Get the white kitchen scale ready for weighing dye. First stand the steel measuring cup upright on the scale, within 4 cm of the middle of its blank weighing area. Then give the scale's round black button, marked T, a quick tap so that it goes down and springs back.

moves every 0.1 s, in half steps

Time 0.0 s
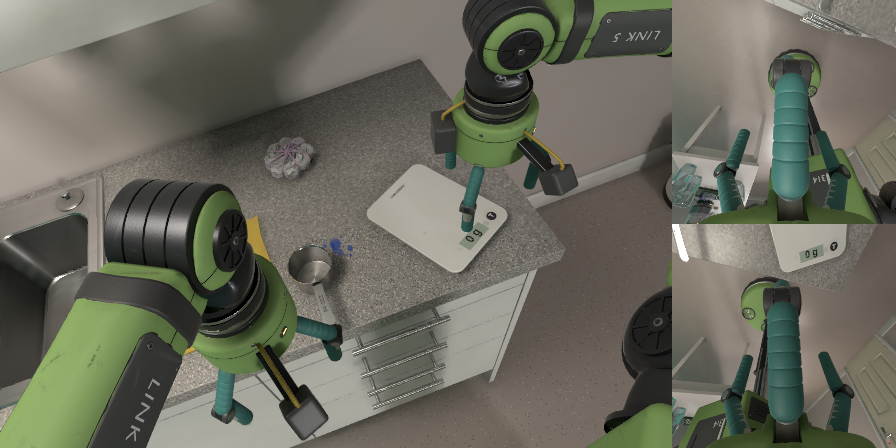C554 R527619341500600500545500589102e596576342 L468610287500600500545500589102e459555218

hold
R499516496
R495540490500502500500
R491568482500506500500
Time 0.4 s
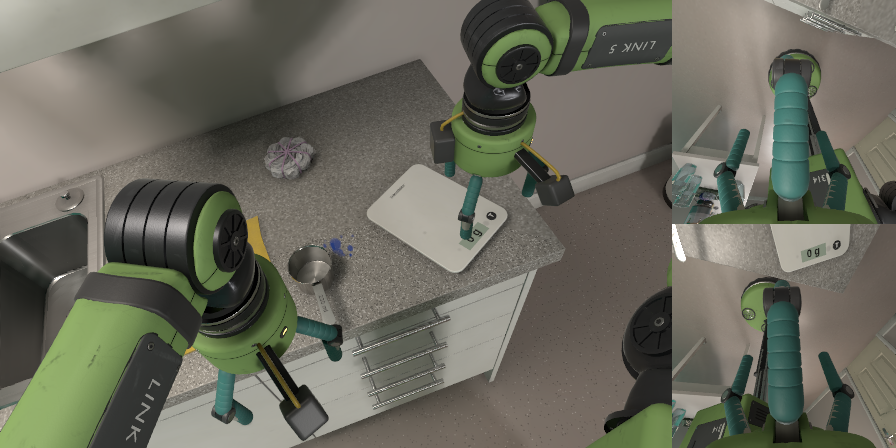C554 R526624340500600500546500589102e596577342 L468610287500600500545500589102e459555218

R487592477500508500500
R476604477500508500500
R464604480500508500500
R455586490500508500500
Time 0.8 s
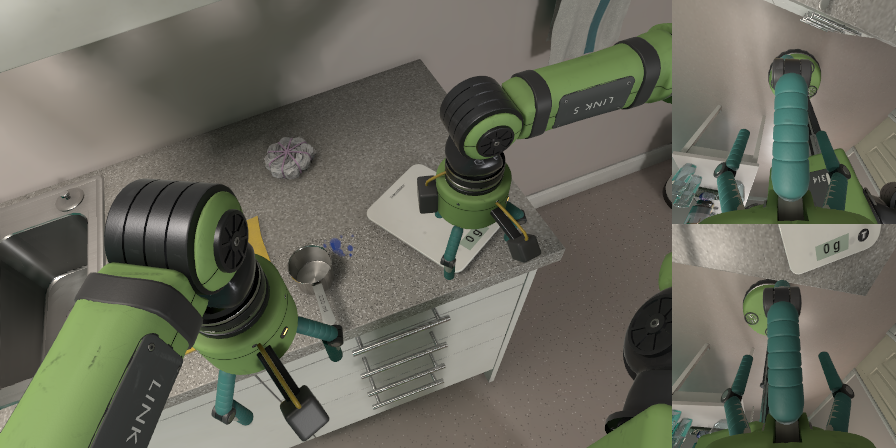C554 R522643336501600500551500586102e591585347 L468610287500600500545500589102e459555218

R454562500499506502500e438654537
R454542506499506502500e438648522
R453534508e437604511
R441532513502506501500e426576508
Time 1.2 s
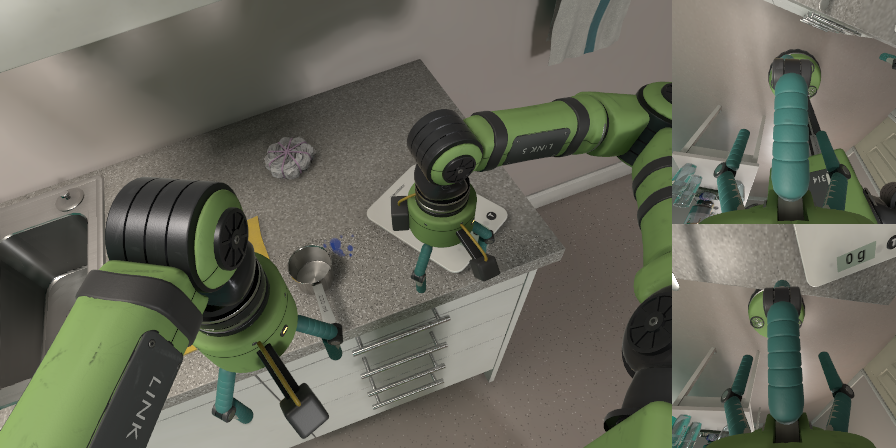C554 R514650337500600499553501585102e580611352 L468610287500600500545500589102e459555218

R420530520502506501500e413560508
R400528529500508500500e399542507
R391528532500508500500e401522506
R390526534502508501500e406504503
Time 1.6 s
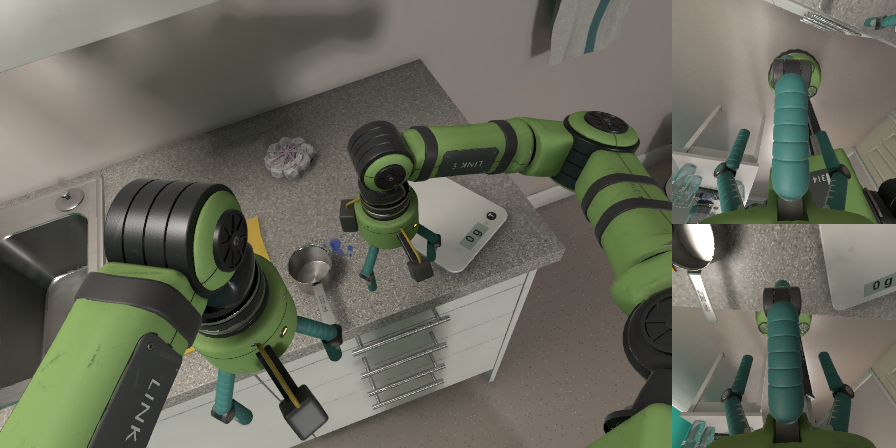C554 R497656341501600499557501582102e563620353 L468610287500600500545500589102e459555218

R392526535502508501500e411492501
R394524535502508501500e409490496
R394524535501510503500
R399524533501508503500
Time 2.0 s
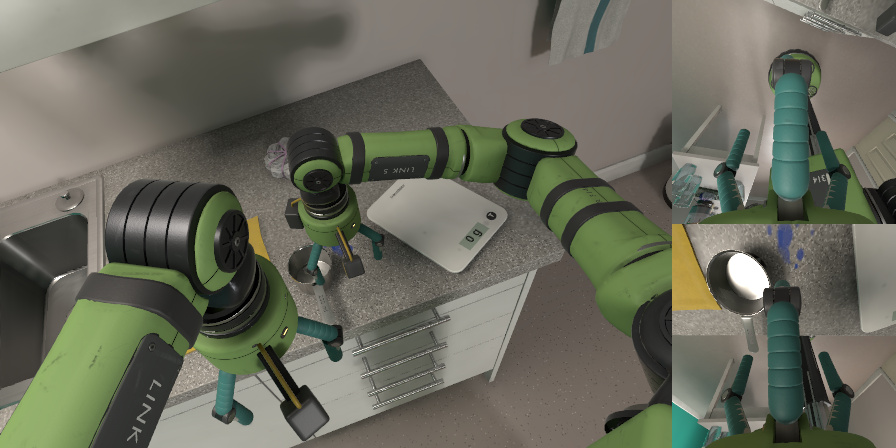C554 R474661348501600500562500578102e544619352 L468610287500600500545500589102e459555218

R410522532501508503500
R429518525501506503500
R448514519
R469508511501502503500
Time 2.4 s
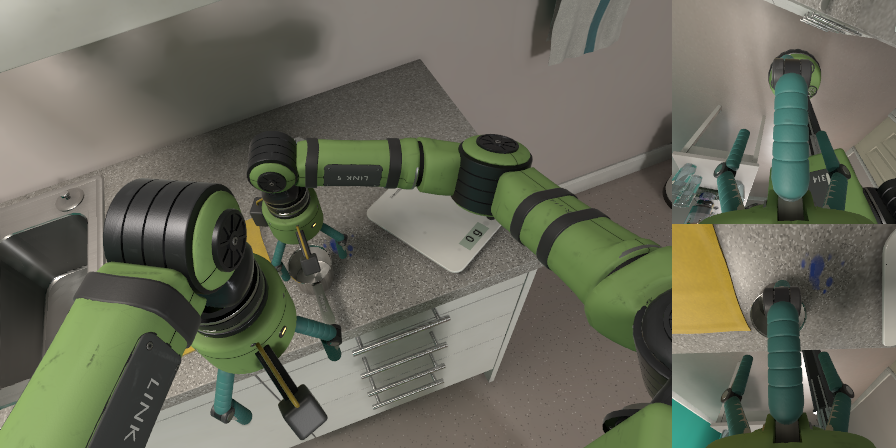C554 R461665352501600500565500576102e531619348 L468610287500600500545500589102e459555218

R486504506
hold
hold
R500504500
R497522501
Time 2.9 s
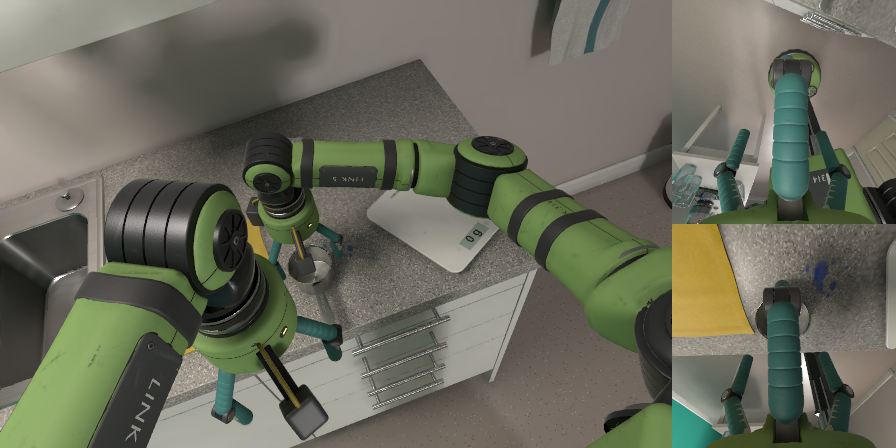C554 R460665353500600500565500576102e529619347 L468610287500600500545500589102e459555218

R496544501499502502500
R496562501
R497564501
R499552502
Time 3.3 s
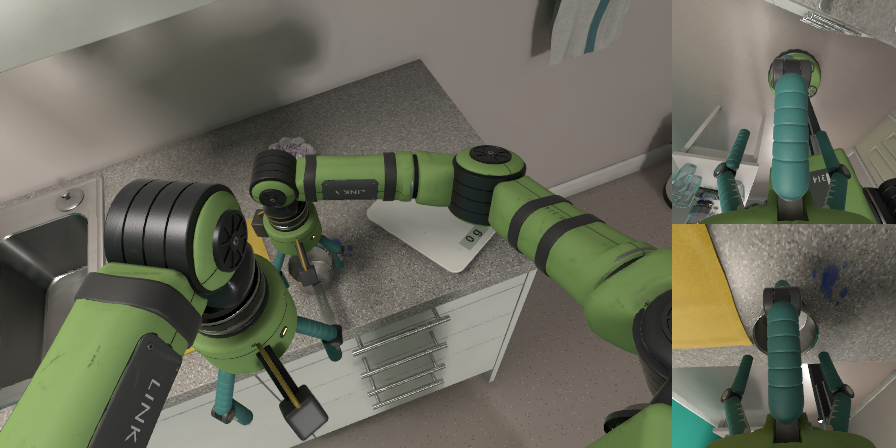C554 R460675353500600500566500575102e529623346 L468610287500600500545500589102e459555218

R500534500
R501518498
R501506498
hold
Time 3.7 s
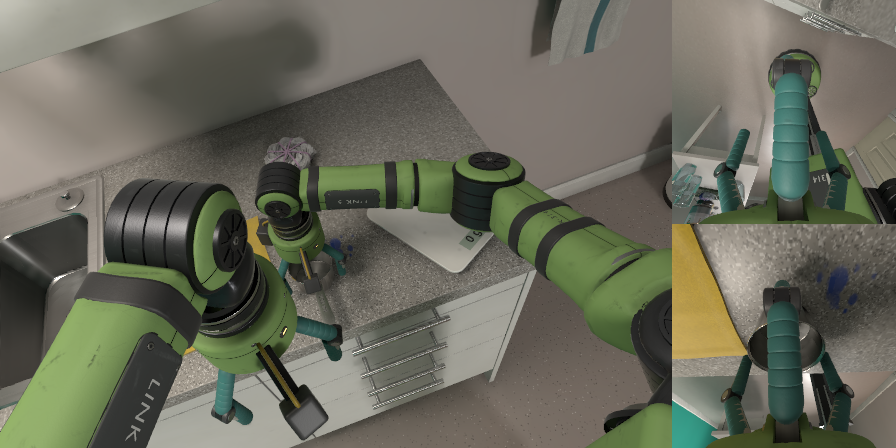C554 R460679353500600500566500575102e530625345 L468610287500600500545500589102e459555218

hold
R499500502500500500469
hold
R500500500
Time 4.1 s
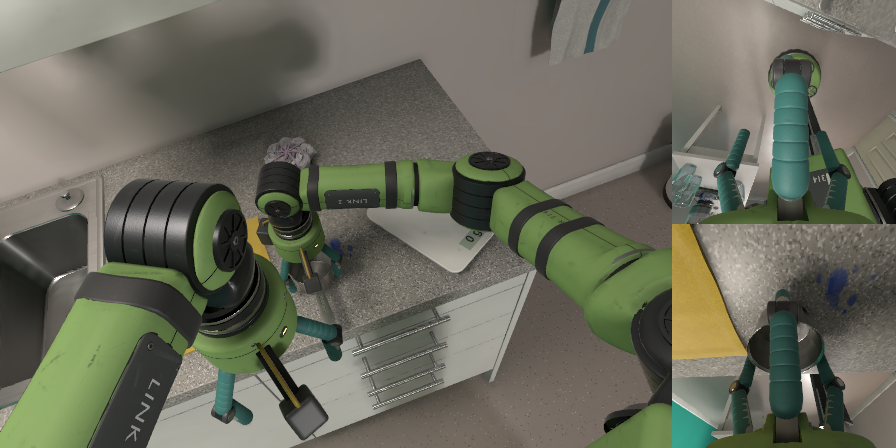C554 R460679353499600500566500575077e530625345 L468610287500600500545500589102e459555218

hold
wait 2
R500494500
R502472501
R507446504
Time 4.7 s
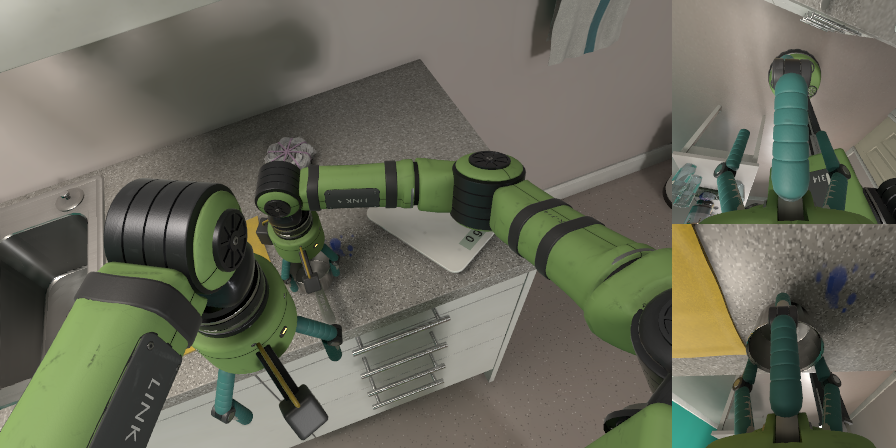C554 R460678353500600500566500575077e530624346 L468610287500600500545500589102e459555218

R533432521500502500500
R563436539498504499500
R589458556498506499500
R604482563
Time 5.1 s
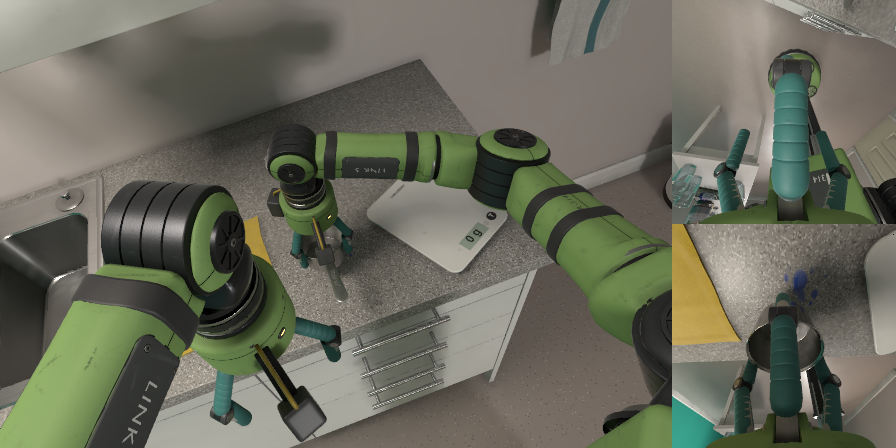C554 R469666359499600500567501574077e539619351 L468610287500600500545500589102e459555218

R609498565500504500500
R609500567500504500500
R607500566501506498500
R607500566499506497500
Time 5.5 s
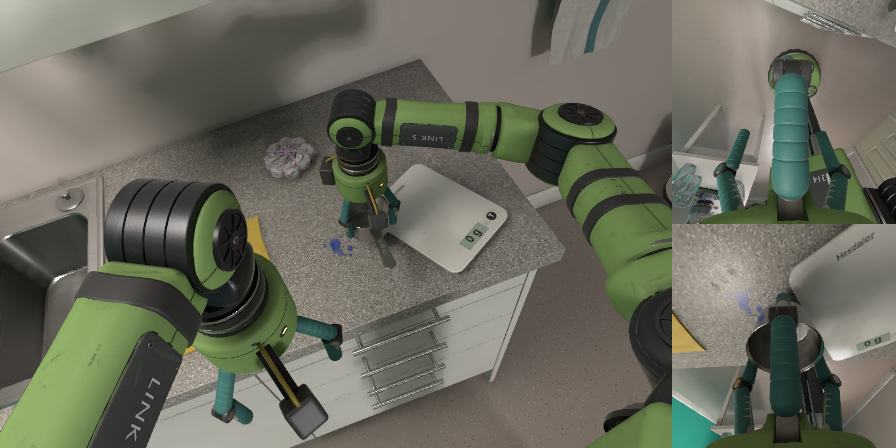C554 R490666372499600500569501572077e558615354 L468610287500600500545500589102e459555218

R607500566500506500500
R605502565500506500500
R590514554
R571528542501504498500
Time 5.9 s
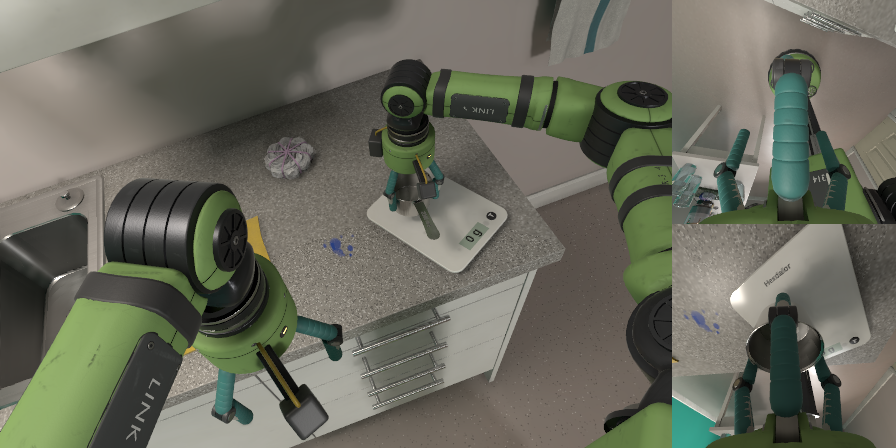C554 R509667383499600500572501570077e573610354 L468610287500600500545500589102e459555218

R542534526
R519530512
R503520503
hold
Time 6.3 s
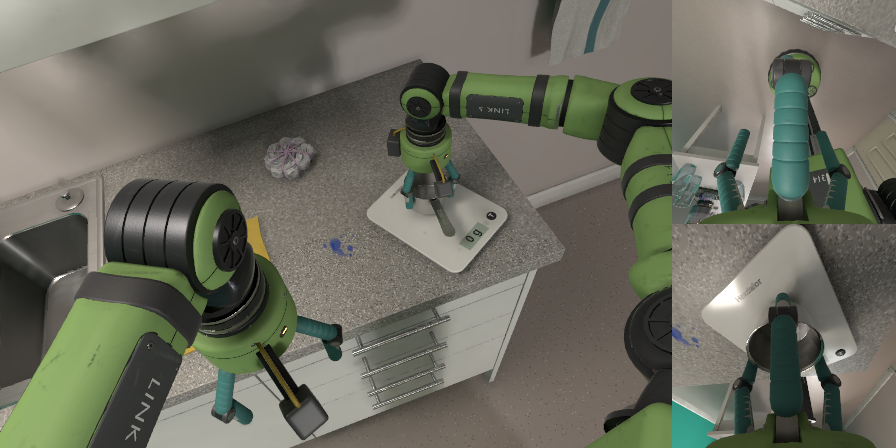C554 R515673387500600500573500569077e576609353 L468610287500600500545500589102e459555218

hold
hold
R500500500
R500504500
R500508500
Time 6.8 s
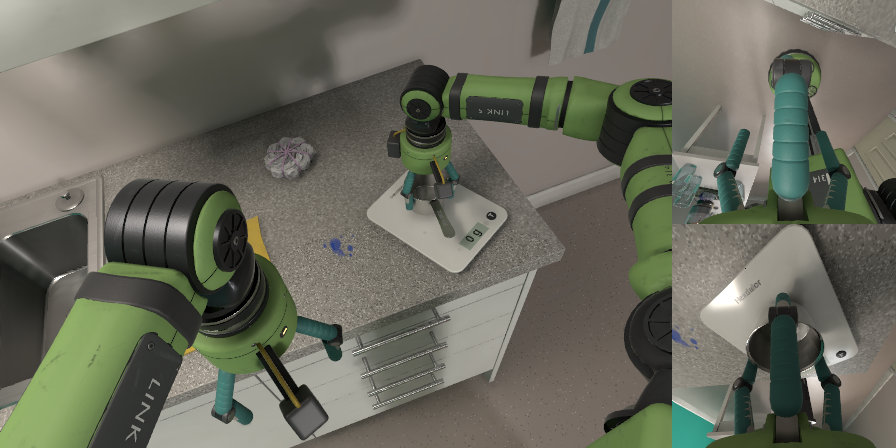C554 R515674387500600500573500569077e576610353 L468610287500600500545500589102e459555218

R500512500
R500514500
R500514500
R500500500
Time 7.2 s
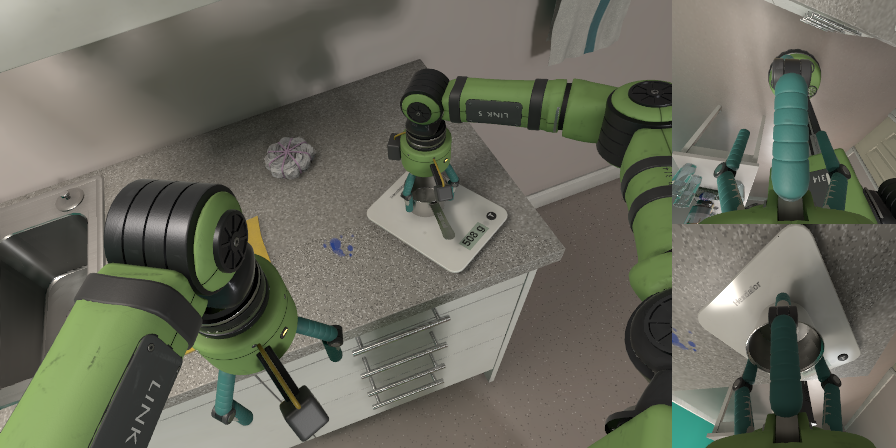C554 R514675387500600500573500569077e575610353 L468610287500600500545500589102e459555218

hold
hold
hold
hold
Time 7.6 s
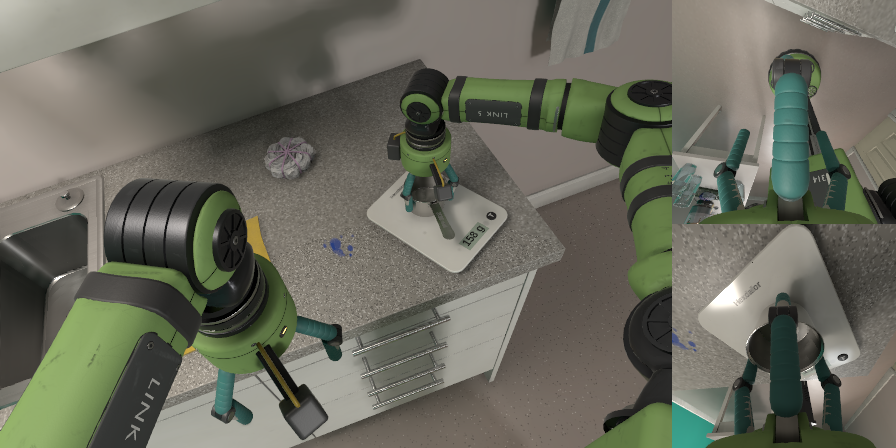C554 R514675387500600500573500569077e575610353 L468610287500600500545500589102e459555218

hold
R501500498500500500525
hold
hold
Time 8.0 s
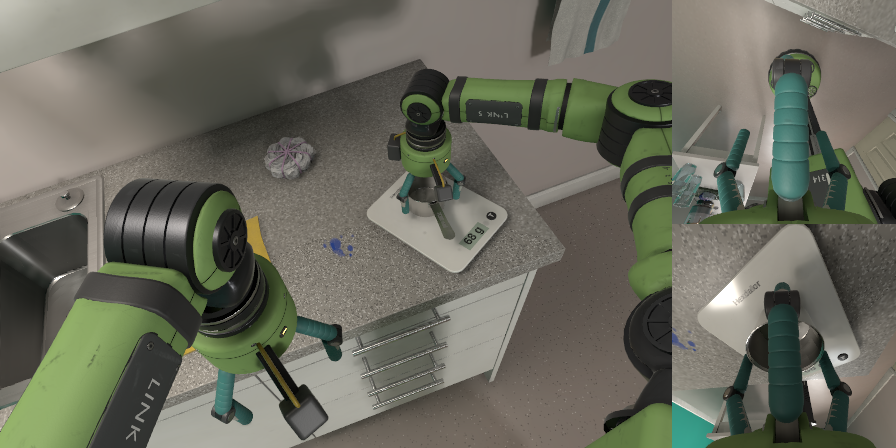C554 R515675387500600500573500569098e575610353 L468610287500600500545500589102e459555218

hold
R500498500
R500478500
R500452500
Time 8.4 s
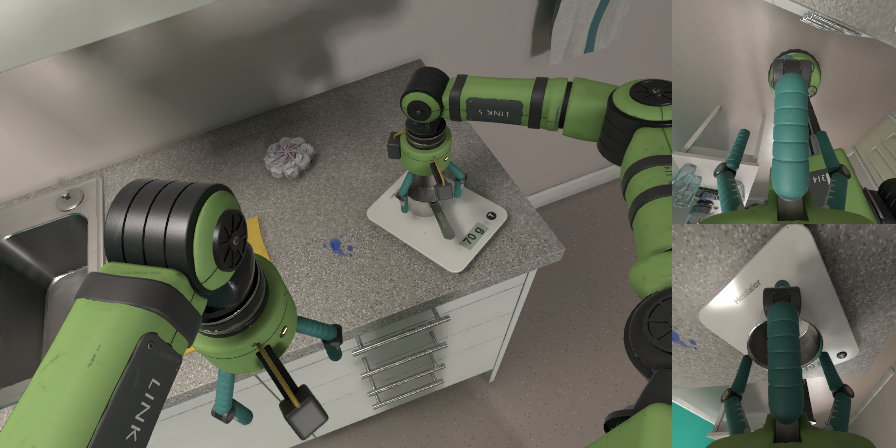C554 R515673387500600500573500569102e576610353 L468610287500600500545500589102e459555218

R500432500
R500430500
R500450500
hold
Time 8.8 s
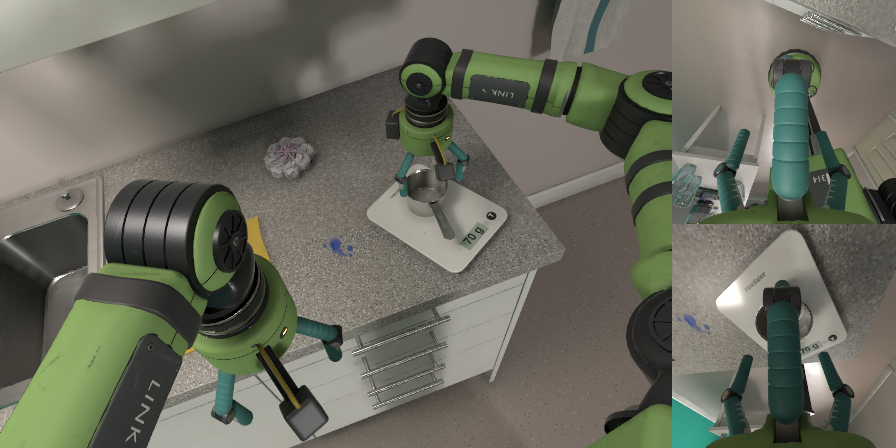C554 R515661387500600500573500569102e576607353 L468610287500600500545500589102e459555218

hold
hold
hold
R522500490500502500460
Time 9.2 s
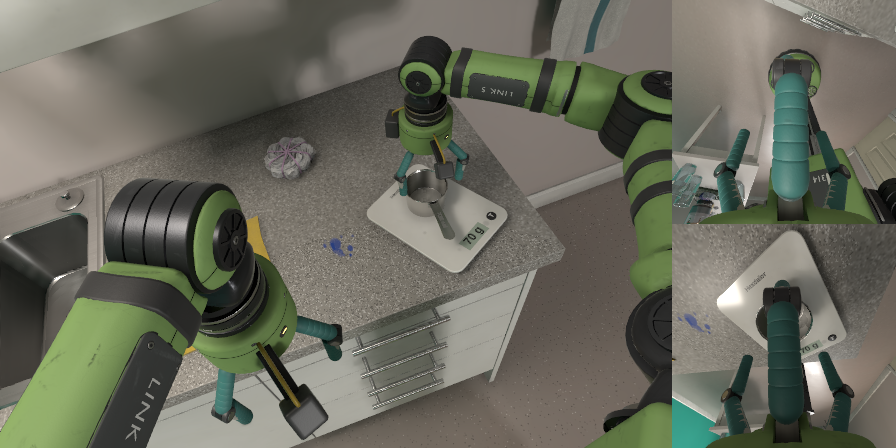C554 R514661387500600500573500569102e576607353 L468610287500600500545500589102e459555218

R546500481500504500460
R572498473500506500460
R586500467497506501460
R594502463497508501460
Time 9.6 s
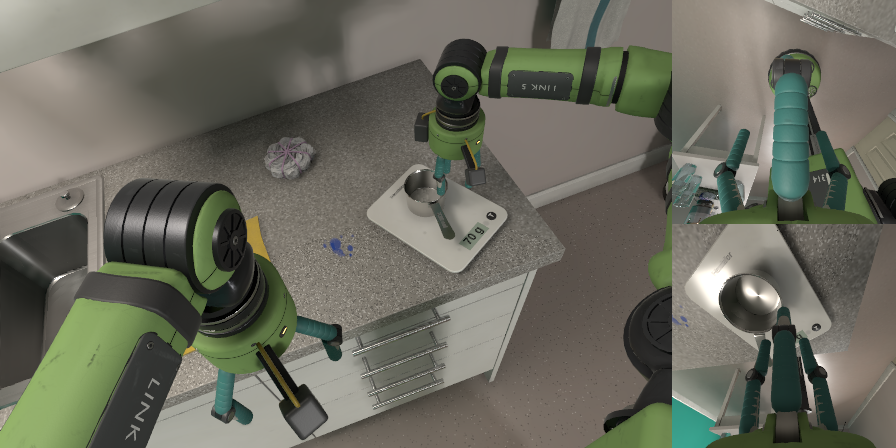C554 R528662382500600500575500566034e588599350 L468610287500600500545500589102e459555218

R593508461498508499463
R580530467500508500500
R563552474498506499500
R538564485498504499500
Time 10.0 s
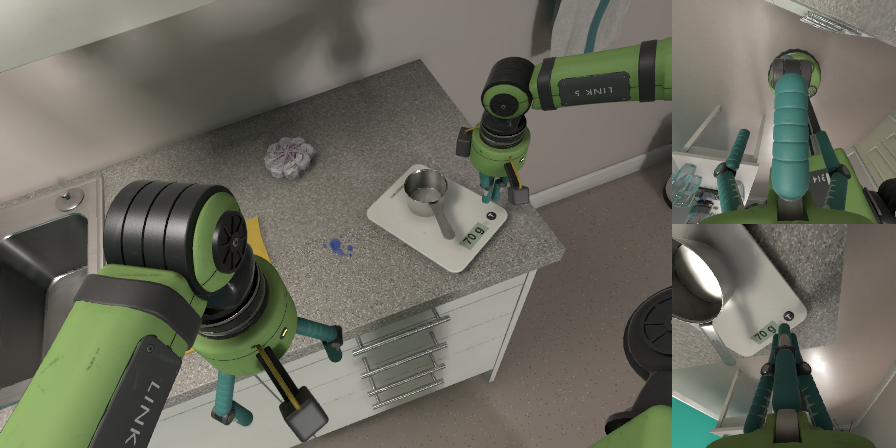C554 R542668376500600500578500562005e599587343 L468610287500600500545500589102e459555218

R516560495
R504546499
R500528500
R500512500
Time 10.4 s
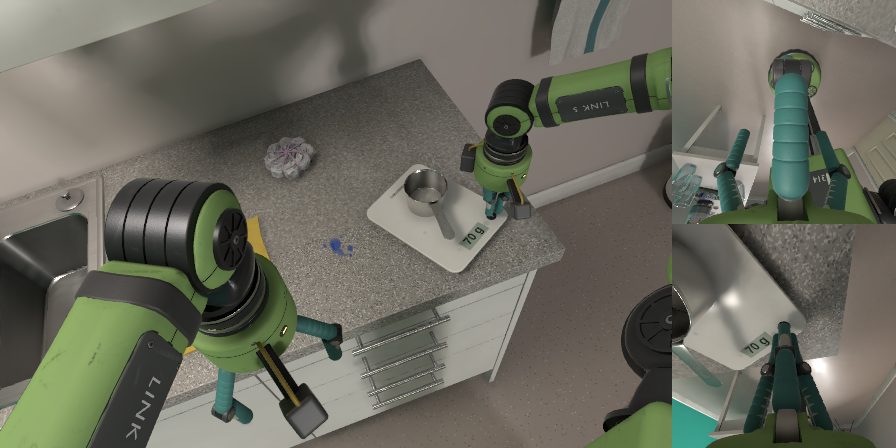C554 R543676376500600499578501562005e598588344 L468610287500600500545500589102e459555218

hold
hold
hold
hold
R500508500
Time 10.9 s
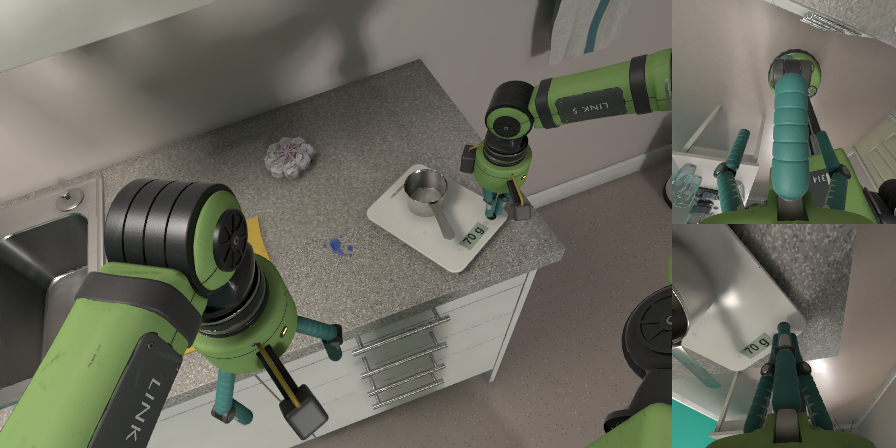C554 R543676376500600500578500562005e598589344 L468610287500600500545500589102e459555218

R501516498
R501522498
R500522500
R500516500
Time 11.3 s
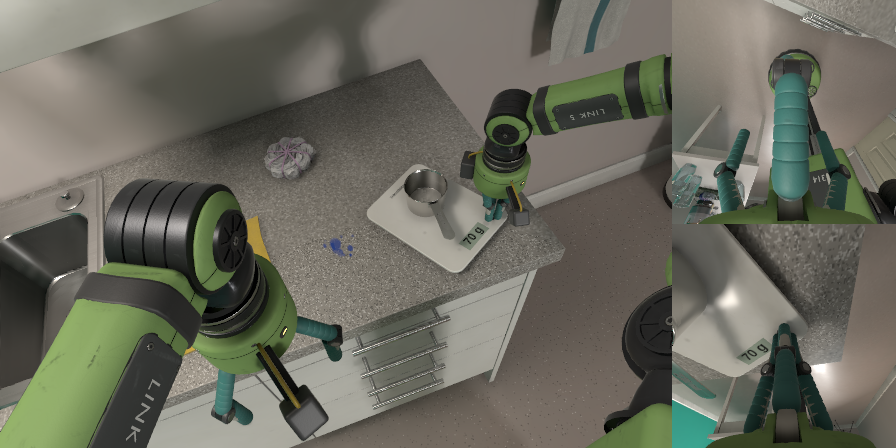C554 R543680375500600500578500562005e597590344 L468610287500600500545500589102e459555218

R500504500
R500486500
R500462500
R500438500e519486485
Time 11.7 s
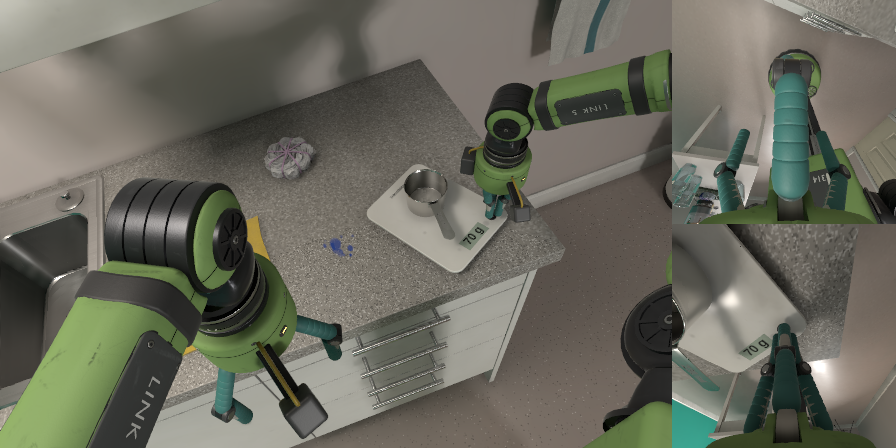C554 R543676375500600500578500562005e598589344 L468610287500600500545500589102e459555218

R500428500
R501448498
hold
hold
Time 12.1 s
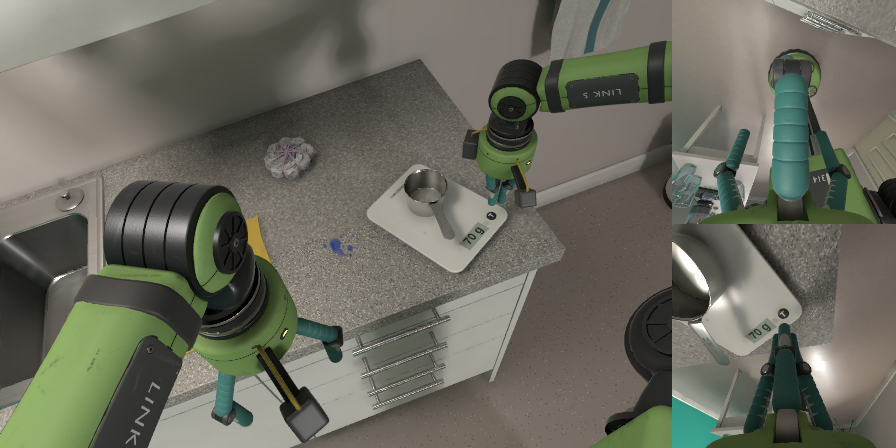C554 R544667375500600500578500562005e600587342 L468610287500600500545500589102e459555218

hold
hold
R504474499500500500540
R511450499500500500540
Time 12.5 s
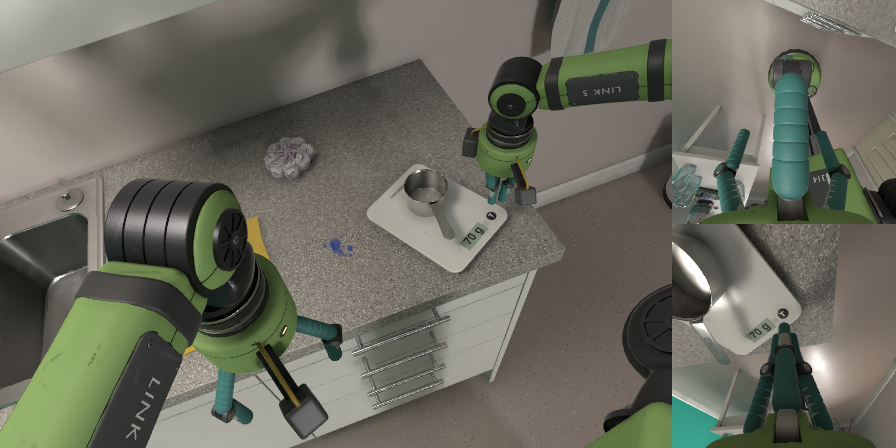C554 R544665375500600500578500562014e600586342 L468610287500600500545500589102e459555218

R534436500500500500540
R558444502500500500540
R568460503500500500540
R562478503500500500540
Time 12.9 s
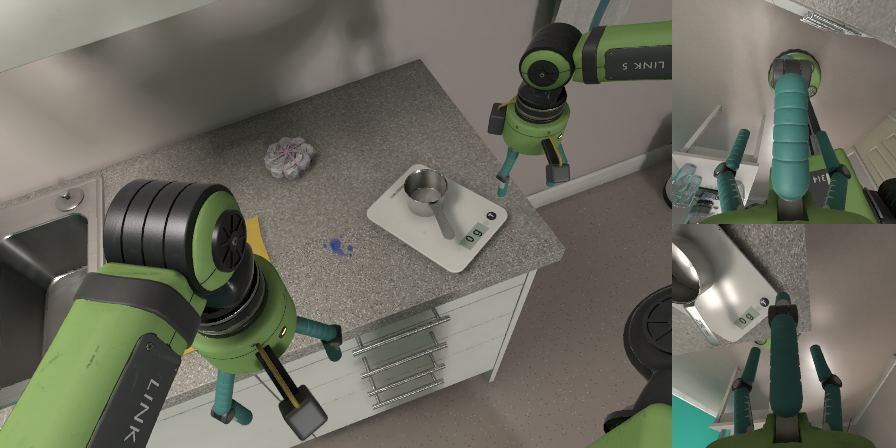C554 R554655376500600500578500562089e606580335 L468610287500600500545500589102e459555218

R537492502500500500523
R516498503
hold
hold
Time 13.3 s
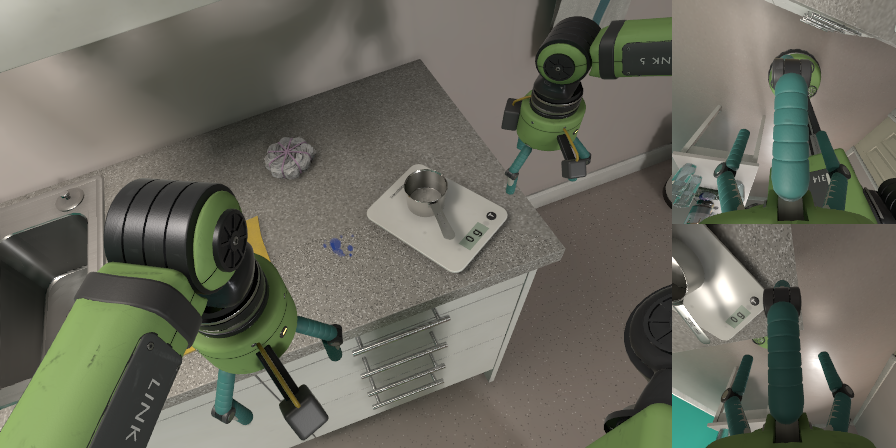C554 R557655376499600500578500562102e609578332 L468610287500600500545500589102e459555218

hold
hold
hold
hold
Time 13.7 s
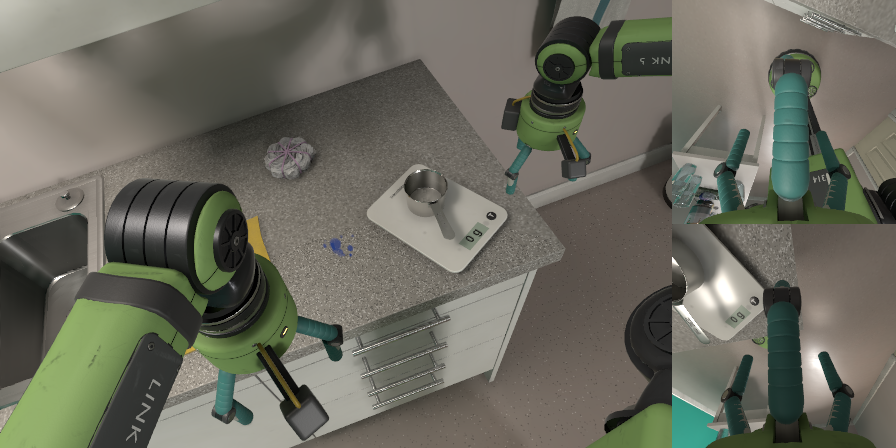C554 R557655376500600500578500562102e608578333 L468610287500600500545500589102e459555218

hold
hold
hold
hold
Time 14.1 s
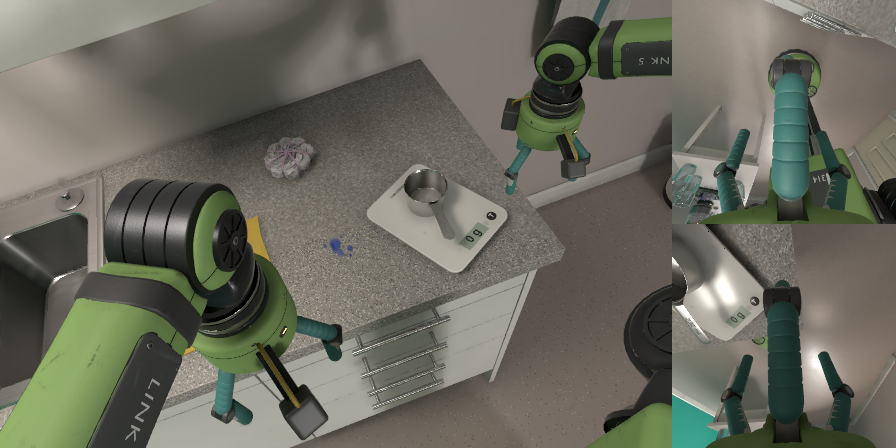C554 R557655376500600500578500562102e608578333 L468610287500600500545500589102e459555218

done
